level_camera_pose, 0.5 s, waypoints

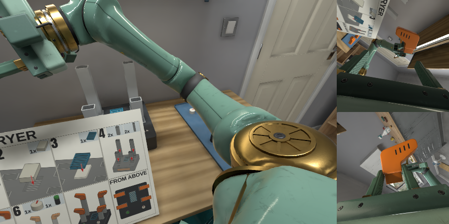R -291 68 206, -79 19 -58, 41 87 -27, 43. L -338 119 58, 49 6 87, -36 -90 26, 110. Base. Head -58 36. Camera 490, 0 59 81, 100 0 0
R427517302421519442541587473043 L415530264549506587464410526110 B500500500 E500500

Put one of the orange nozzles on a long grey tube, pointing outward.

R431521290434518428557576467033 L416531271555497584444424533110
